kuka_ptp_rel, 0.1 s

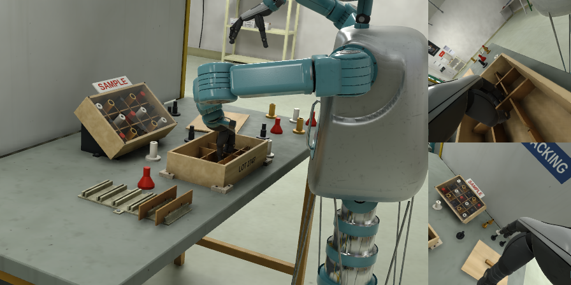R joints 134 77 -100 119 85 -82 42, 452 -350 348, 0 0 -100, 100 0 0, 96, tips 15 -12 123, 21 106 124, 4 106 125. L joints 88 15 -109 87 108 -35 -43, 424 -53 35, 2 -3 -100, 17 99 -3, 15, tips 15 -32 125, 24 -61 125, 7 -62 125. Torso joints 310. Base. Camera -40 1622 628, 27 -91 -30, -95 -31 8

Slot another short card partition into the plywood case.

L: PTP_REL {A1 1.04, A2 0.37, A3 0.33, A4 1.03, A5 0.02, A6 -0.49, A7 0.95}
L: GRIP(14.9)
